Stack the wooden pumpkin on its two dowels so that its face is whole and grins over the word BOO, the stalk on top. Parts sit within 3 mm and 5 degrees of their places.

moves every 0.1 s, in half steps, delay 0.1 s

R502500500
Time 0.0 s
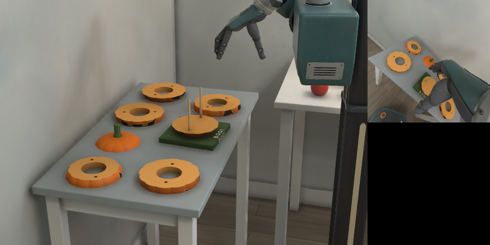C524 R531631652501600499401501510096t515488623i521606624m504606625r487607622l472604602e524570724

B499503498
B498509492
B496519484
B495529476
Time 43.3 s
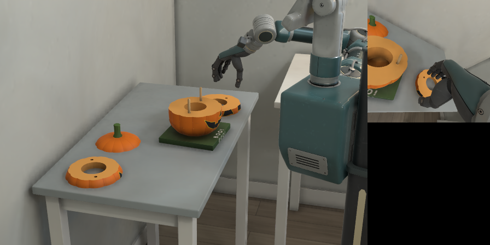C524 R529679728493600500420494560065t515507624i521587625m504587625r488587622l472589609e634646717

R493570568502514500500
R491568552
R492550531
R496532515
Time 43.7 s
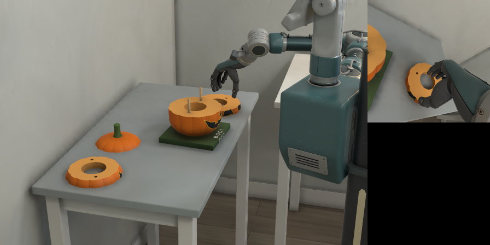C524 R528694742494600501425495566065t515507624i521587625m504587625r488587622l472589609e633647718

R499514504
hold
R499498496500502500500
hold
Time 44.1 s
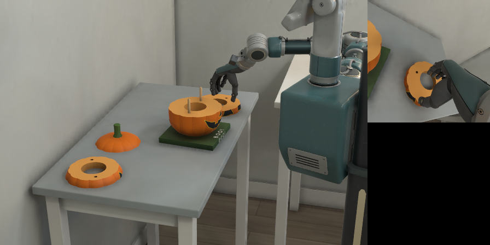C524 R528697743494600502425494566065t515507624i521587625m504587625r488587622l472589609e632648718

hold
R508508497
R515520494
R519538493502502500500
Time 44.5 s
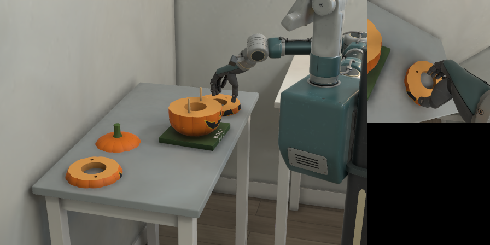C524 R529698743494600501425494566065t515507624i521587625m504587625r488587622l472589609e632648718

R515548494t500504500i500497500m500497500r500497500l500499500
R510546497t500506500i500495500m500495500r500495500l500497500
R504534497i500495500m500495500l500498500
R500518498t500504500i500495500m500495500r500495500l499501499
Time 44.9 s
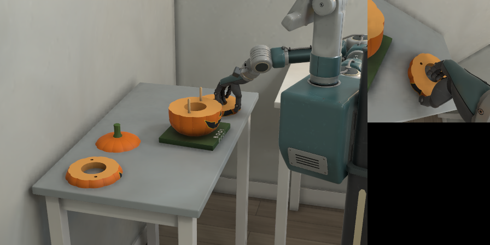C524 R532708742494600502426494567057t515511624i521583625m504583625r488584622l473584611e635650717

Rt500504500i500498500m500499500l499499498
Rt501512499i500494500m500498500
Rt500503500i500496500m500496500r500496500l499503498
Rt500498500i501500500m500495500r500495500l499499499
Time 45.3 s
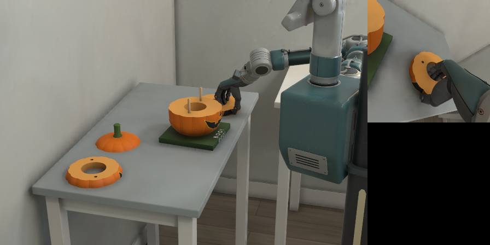C524 R531709742494600502426494567047t516517624i521579625m504580625r488580622l473582609e635650717

Rm500495500r500499500l500495500
Rm500495500r500501500
Rm500495500l500494500
Ri499500500m500495500l500495500
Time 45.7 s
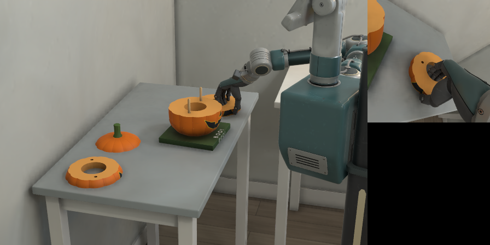C524 R531709742494600502426494567047t515514624i522579625m504573625r488578622l473578609e635650717

Rt500505500i499497500m500499500r500499500l500496500
Rt501518498i499491499m500497499r500498500
Rt502529494i500486498m500494498r500496499
Rt502531492i500485497m500491497r500496499
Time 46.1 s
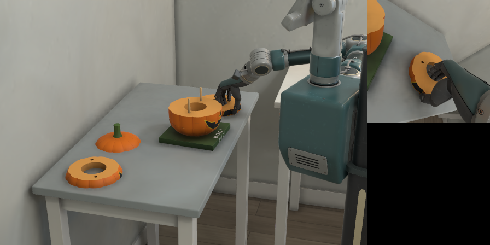C524 R531709742494600502426494567043t516517624i521577625m504573625r488578622l473573609e635650717

Rt502531491i500482496m500488496r500495499l500499500
Ri500481496l500497500
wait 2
Rt500523495i500486498m501490498r500497500
R499496496t500521495i500487498m501491498
R499488496
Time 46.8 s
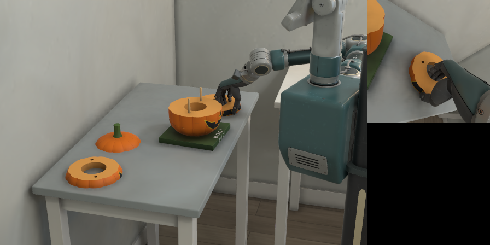C524 R531709742494600502426494567041t516518624i520577625m504572625r488577621l473571609e634650717

R501474496t500522495
R501450494
R499428490502498500500
R498410484502494500500t500524494i500487498m500491497
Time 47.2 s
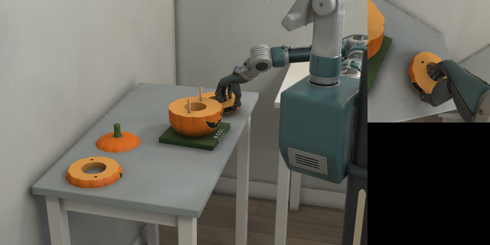C524 R531704742494600502426494567042t516518624i520577625m505572626r488577622l473571609e635650717

R497400476500492500500t500527493i500485497m500490497r500496499
R493396467500488500500t500530492i500483497m500489497e496480501
R490400457502484500500t501532491m500489496e492474501
R488406445502480500500
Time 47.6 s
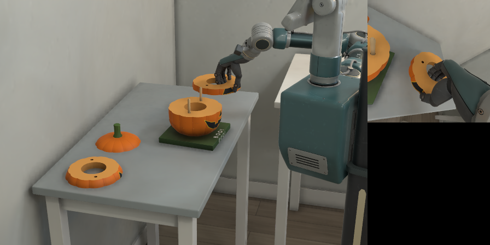C524 R530685738494600502422494563041t516518624i520576625m504572626r488577622l473571609e635647717

R485416435500478500500
R479430424500478500500
R474446413500478500500
R470464403500478500500
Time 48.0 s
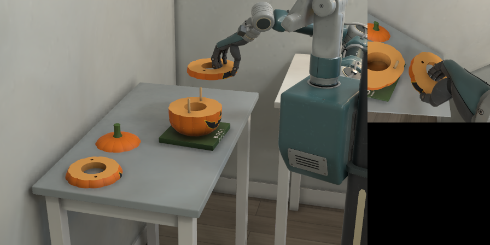C524 R527667726494600501414494551041t516518624i520576625m504572625r488577621l473571609e630641718

R468482399500482502500
R468500399500486502500
R468514401500488500500
R472524413500492500500e456482506
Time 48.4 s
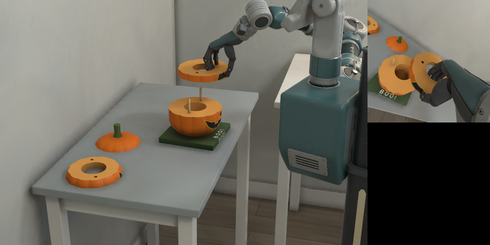C524 R520663705493600500408494539041t516518624i520576625m504572625r488577621l473571609e622637720

R476526429e460482503
R483522450
R490516469
R496508486
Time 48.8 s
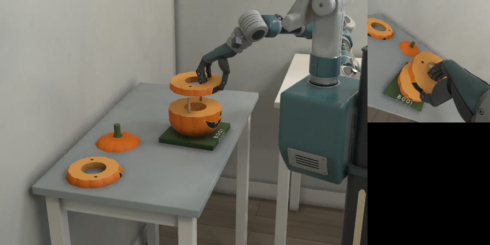C524 R514668690494600500407494535041t516518624i520576625m504572625r488577621l473571609e613633721

R501502494
hold
hold
R500504498498500502500t500532491
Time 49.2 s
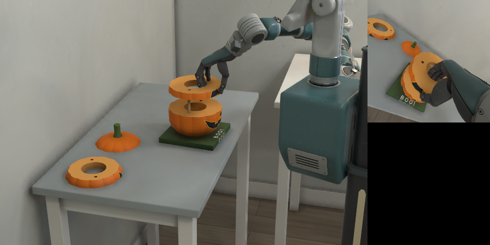C524 R514669689493600500407494535041t516518624i520576625m504572625r488577621l473571609e612633721

R500510498
R502514498
R500516498
R500518498
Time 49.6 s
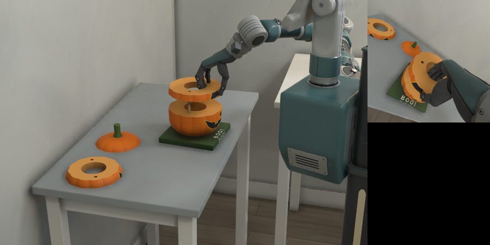C524 R514671689493600499407494535041t515518624i520576625m504572625r488577621l473571609e612635721

R500522498
R501536496
R501546496
R502540498
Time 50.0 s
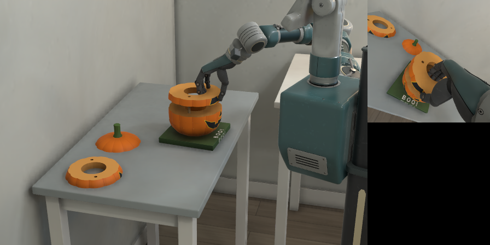C524 R514677689493600499407493535041t515518624i520576625m504572625r488577621l473571609e612637722

R500528498
R500512498
hold
R502498498
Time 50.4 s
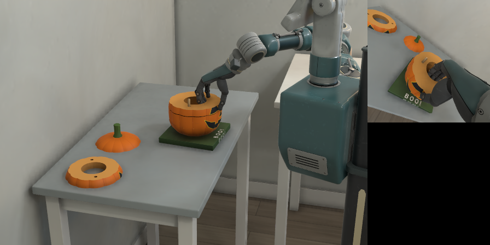C524 R514683689493600499407494535041t515518624i520576625m504572625r488577621l473571609e612640722

hold
Rt500524494i501487497m500491497r500497500
Rt500508499i500496499m500497499r500499500
Rt500499500i500501500m500501500r500501500l500501500
Rt500499500i500501500m500501500r500501500l500502500
R499500496t500499500i500501500m500502500r500502500l500503500
Rt500498500i500502500m500502500r500503500l500503500
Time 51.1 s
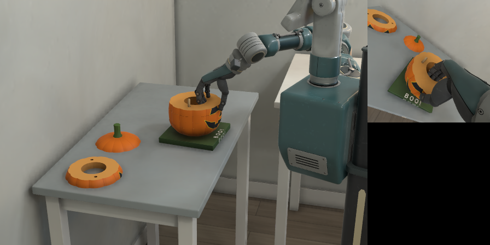C524 R514683689493600499407493535045t515516624i520578625m504574626r488578622l473572609e613640722

Rt500495500i500505500m500507500r500506500l500507500
Ri500506500r500504500l500510500
Rt500498500i501502500r500501500
Rt500501500i501499500r500498500
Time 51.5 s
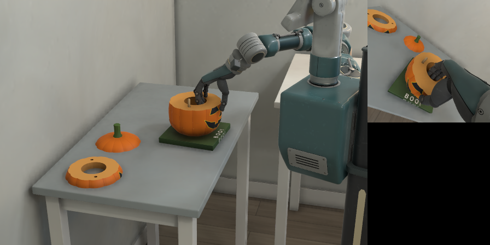C524 R514684689493600499407493535056t515511625i520584625m504580626r488583622l473581609e613640722

Ri501497500
Ri500498500
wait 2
R502486498
R502470498
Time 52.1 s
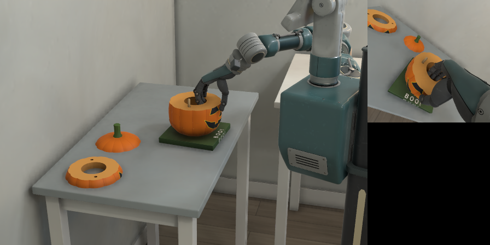C524 R514684689493600499407493535053t515513625i521581625m504581626r488581622l473583609e613640722

R502448498
R499438496e501474496
R499444496e501474496
R501460496
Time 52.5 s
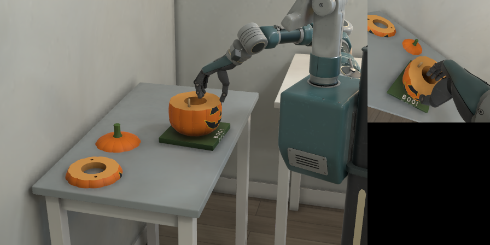C524 R514674689492600499407493535053t515513625i521581625m504581626r488581622l473583609e613636722

R502480498
R500494498
hold
hold
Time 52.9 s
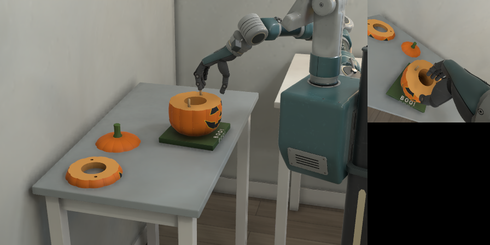C524 R514669689492600499407493535053t515513625i521581625m504581626r488581622l473583609e612634721

hold
Rt500497500i500503501m500502500r499499500
Rt500490501i501512502m501508501r500485495l501494500
Rt500482500i502516501m502517501r501466478l503473494
Rt500480499i502519498m502521500r502464458l506459474
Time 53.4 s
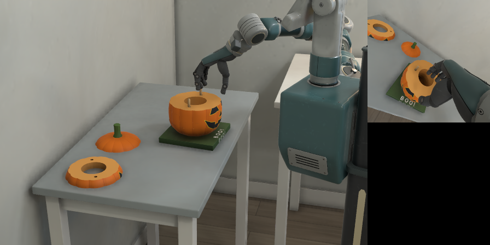C524 R514669689492600499407493535067t515506625i522590627m504586626r488571618l474579609e612634721

Rt500485498i502512497m502517499r502476457l505466456
Rr501493472l502486462
Rm500503499l500498478
Rr500500496
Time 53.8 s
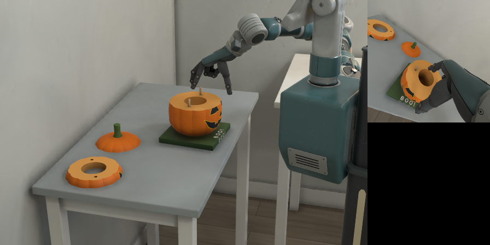C524 R514669689492600499407493535096t515488623i524603625m507606626r490539571l478539565e612634721

Rr500501496l501500497
hold
Rr500500498
Rr500500499
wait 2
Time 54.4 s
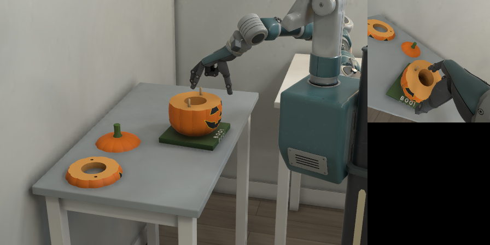C524 R514669689492600499407493535096t515488623i524604625m506606625r490540566l479539560e612634721

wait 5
R493496491t500508501i500498500m500498500
R481492482t500513502i500493500m500492500
R463488469t500516501i500490500m500488500
R446486457500498500500t500514500i500492499m500488500
R430488447500494498500t500506500i500491499m500488500
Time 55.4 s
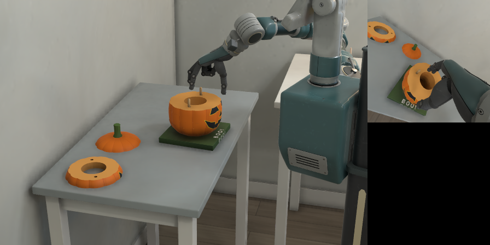C524 R510668686492600499407493535082t515500624i524595626m506598625r490540566l479539560e607632721

R421492438500490498500t500505500i500496500m500489500e405470485
R416500435502484498500i500495500m500495500e402476479
R414504435502478500500t500504500i500499500m501500500e406488477
R414512435502474500500t500509500i500495500m500498500r500500498l500500499e408500474
